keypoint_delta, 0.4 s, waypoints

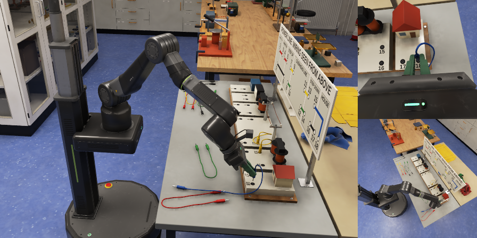R 280 756 976, 65 76 -4, -7 0 -100, 11. Base. Camera 854, 1 49 87, 100 -2 0

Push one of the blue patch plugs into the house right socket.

R500505499500499490501499511 B500500500
